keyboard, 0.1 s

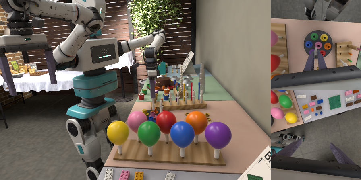R -352 141 611, 0 100 0, -56 0 -83, 128. L 77 370 1088, 0 100 1, -1 -1 100, 14. Base. Camera 550, -2 29 96, 100 8 0

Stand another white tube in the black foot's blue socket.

L> a6 f1 s13 x14
